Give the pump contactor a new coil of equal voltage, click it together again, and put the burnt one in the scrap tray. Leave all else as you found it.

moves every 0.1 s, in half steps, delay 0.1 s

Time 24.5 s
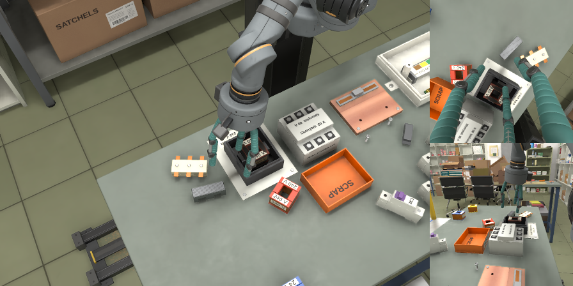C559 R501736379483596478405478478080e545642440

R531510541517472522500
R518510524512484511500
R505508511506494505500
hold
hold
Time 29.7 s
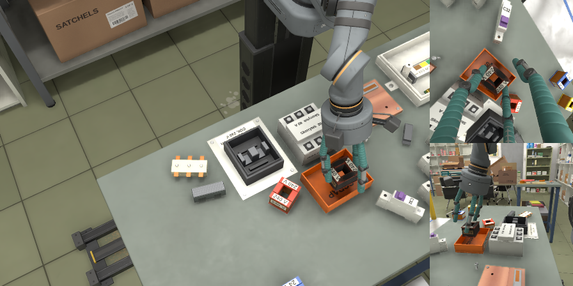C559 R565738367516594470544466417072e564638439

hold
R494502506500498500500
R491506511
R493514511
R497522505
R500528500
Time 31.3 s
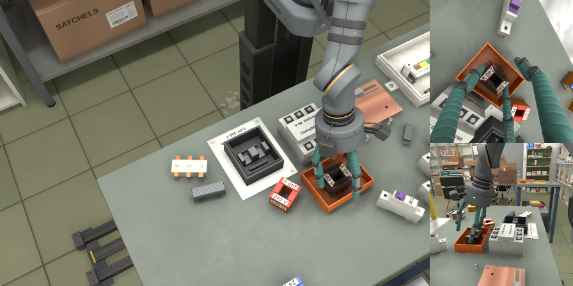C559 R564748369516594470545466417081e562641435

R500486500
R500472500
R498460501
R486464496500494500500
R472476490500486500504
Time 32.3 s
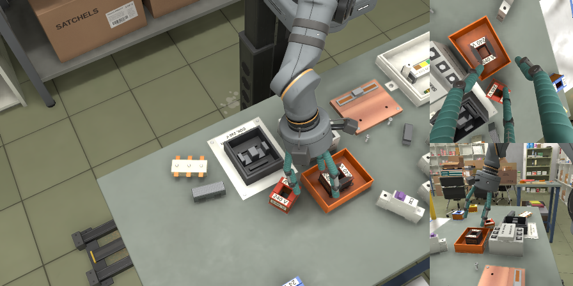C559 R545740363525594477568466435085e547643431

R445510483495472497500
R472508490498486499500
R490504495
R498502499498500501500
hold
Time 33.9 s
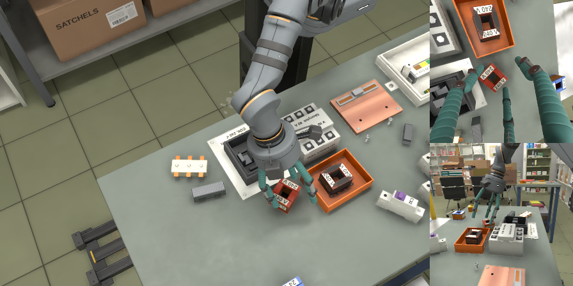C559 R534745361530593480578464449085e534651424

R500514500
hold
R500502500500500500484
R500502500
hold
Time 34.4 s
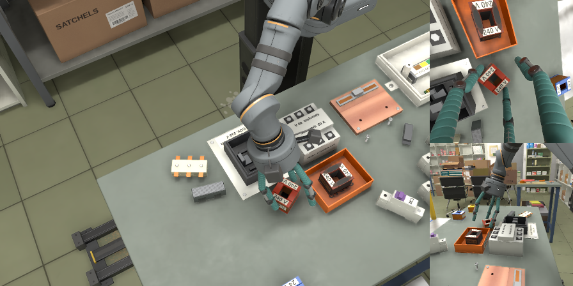C559 R534748361530593480577464448082e533652423

R500502500
R500500500
R500494500
R500484500
R499462502500504500507
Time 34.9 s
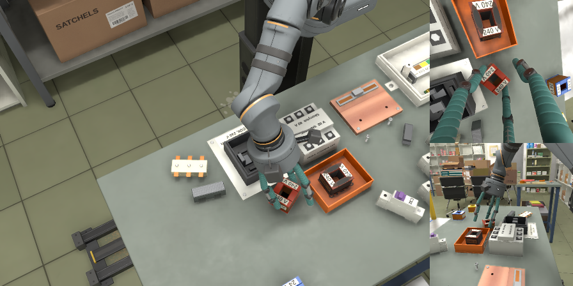C559 R534748361530593480577464448072e533652423

R495440506502508501500
R489430512507520504500
R486436517511534503500
R481456520512544505500
R478478524512550505500
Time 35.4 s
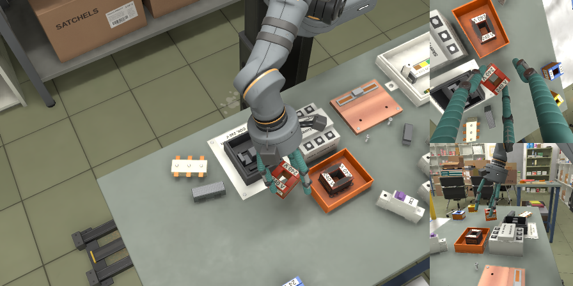C559 R532733363525595480566468432072e536646429

R478492524512552507500
R477498526511552507500
R476500524509552508500
R477500526508552506500
R477500526506552506500
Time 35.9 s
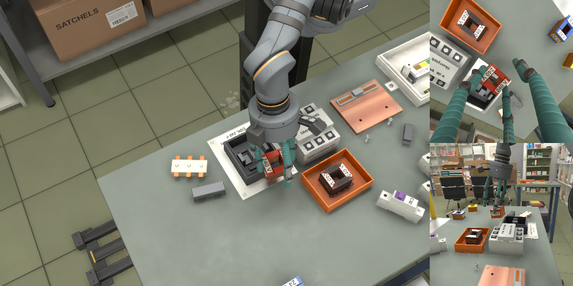C559 R525731370510598480528478406072e542641435

R476500524504552507500
R479500525502554506500
R479498525502554506500
R477498526500552506500
R474500525498554507500
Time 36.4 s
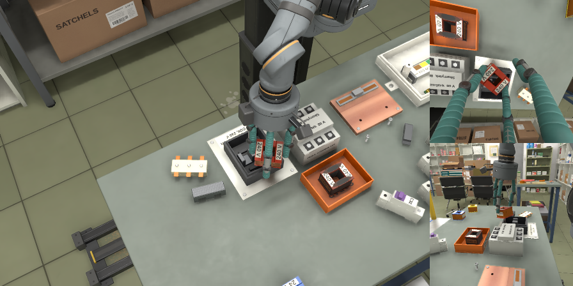C559 R519731377495598481481480404072e548639440

R477500526496554507500
R479498525496552507500
R479498525494552508500
R476500524492552507500
R476502524490552507500
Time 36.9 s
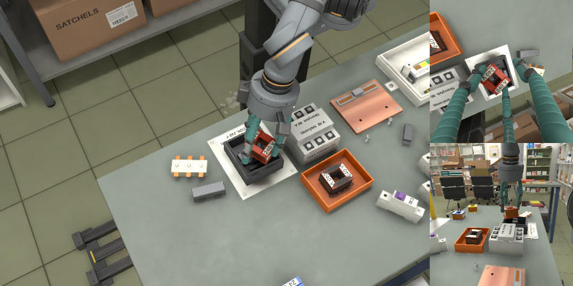C559 R513731383480596482439473425072e554637444

R478504524490550507500
R483512520492540507500
R488518514493528504500
R494516508496516501500
R497508503498508501500
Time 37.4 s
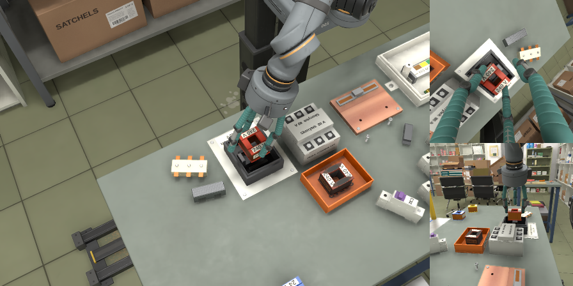C559 R508734388469593482419464454072e558638446

hold
hold
R501500502
hold
R500500500
hold
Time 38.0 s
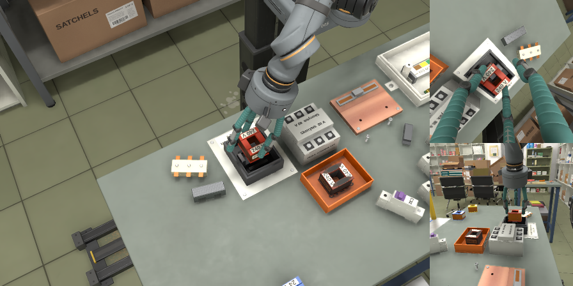C559 R508735388468593483418464456072e558638446

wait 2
R501502502
R499506502
R499514502
R500522500
R500526500
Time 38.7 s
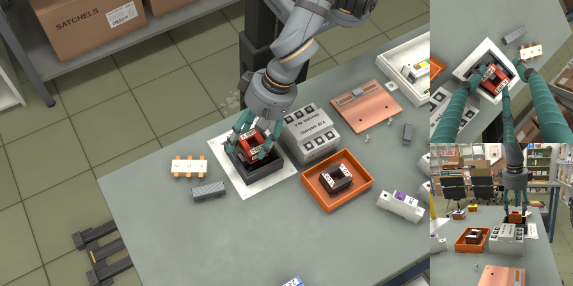C559 R507737389468593483418464456072e558638445

R500526500
R502526501
R502524501
R500518500
R500510500
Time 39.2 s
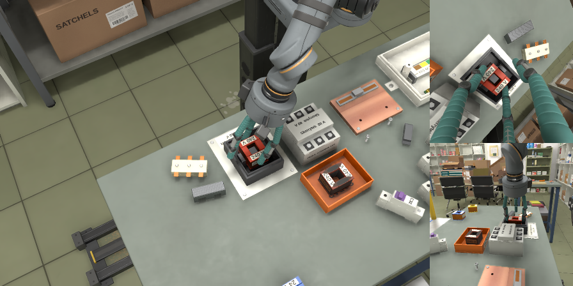C559 R508744388468593482418464456072e557641443

hold
hold
R498508501502500499510
R498508501502500499508
hold
hold
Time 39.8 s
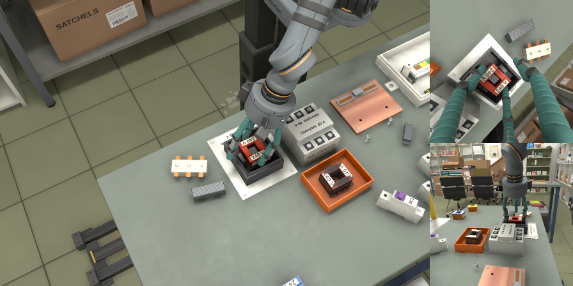C559 R507745388469593483418465456080e556642442

R502496501
R502490499
R500478500
R498460499498502501500
R494450494497506497500
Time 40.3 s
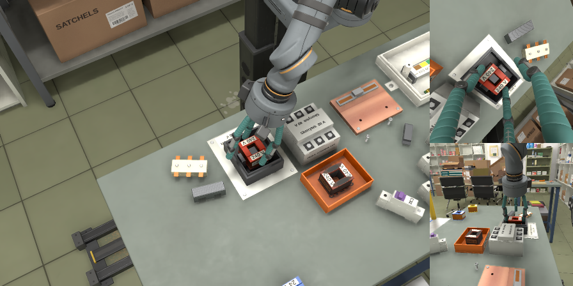C559 R508743388468593483418464456080e557641443

R489452485493510492500
R476466470488518483526
R466482456484528476500
R459496448480536469500
R456500445479538467500
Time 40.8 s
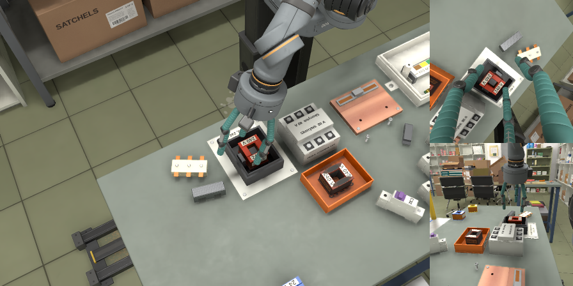C559 R503732383476595479409471471089e551640443

R455502443481540466500
R455506443483540464500
R456518445484538463500
R456532446485536465500
R463542455489532470500
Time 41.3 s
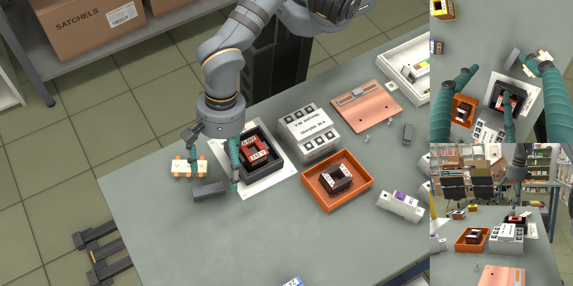C559 R492734368498595470400501508106e530649434

R474546468494522479500
R486538481495512489500
R495524491496506495500
R500510500
hold
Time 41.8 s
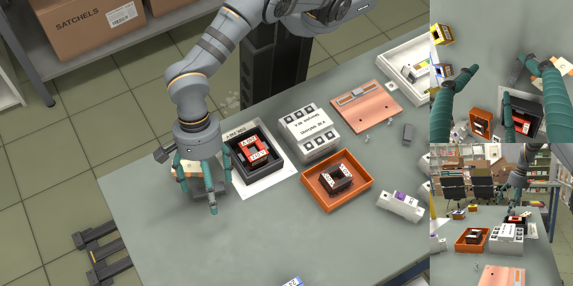C559 R486744360509593464405519525106e518659429

R500502500
hold
hold
hold
hold
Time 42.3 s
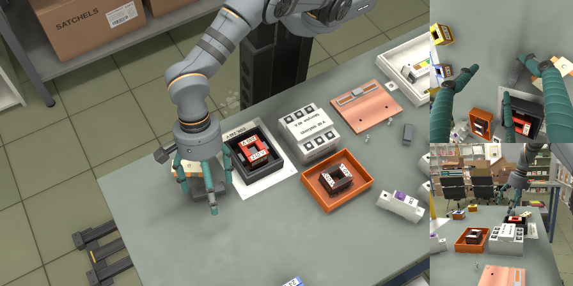C559 R486744360509593464405519525106e518659429

R500504500
R500510500500498500500
R500518500
R500526500500498500500
R500528500
R500524500
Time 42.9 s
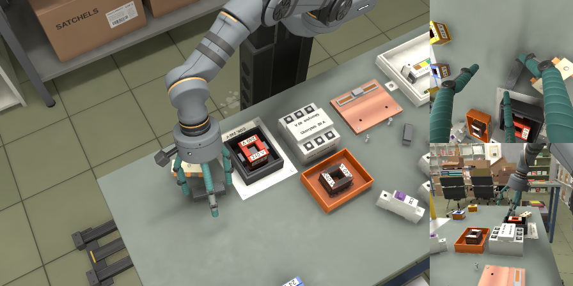C559 R486748361509593464405519524106e517661428

R500516500
R500508500498500501484
R500504500
hold
R500502500
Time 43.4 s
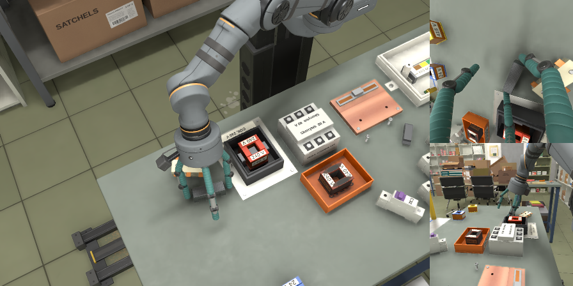C559 R486752360509593463405519524102e517662428

hold
R500496500
R500486500
R503462503500498500500
R511438509
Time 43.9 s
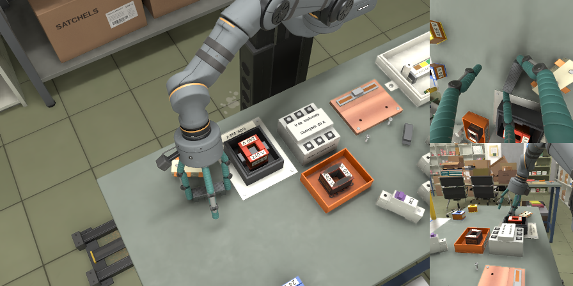C559 R486751360509593463405519524094e517662428

R531420526500492500500
R551418543502488501500
R570432558502484501500
R584454568502480499500
R589482571501480498500
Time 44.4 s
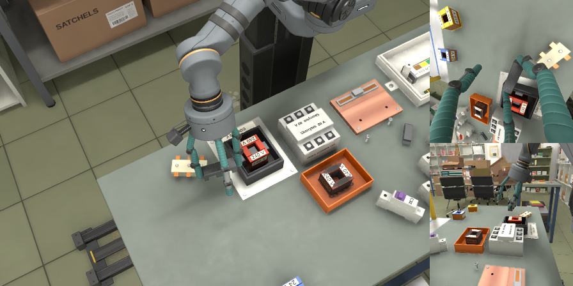C559 R495733369511593464403518516094e527648436

R583504567501480498500
R565520553502484499500
R545526538504488499500
R525522521
R509512508502498499500
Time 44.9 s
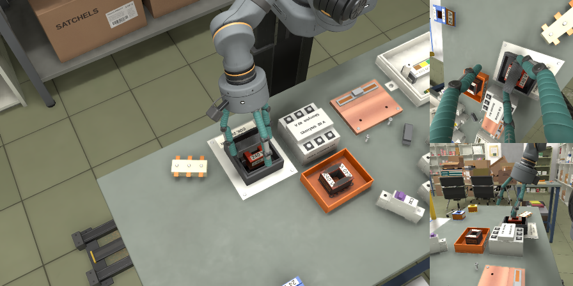C559 R514734384517593466402518501094e540640446

R501504502
R501500502
hold
hold
hold
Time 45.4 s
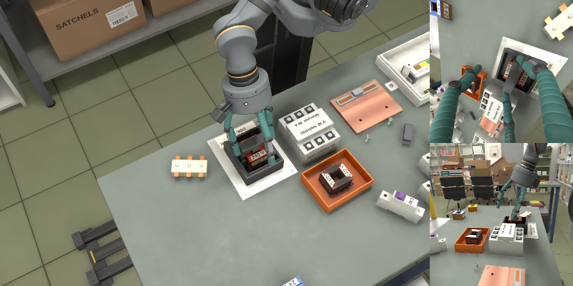C559 R515736385518593467402519500094e540640446

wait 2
R499502502
R499506504
R499512504
R499516504
R501520502
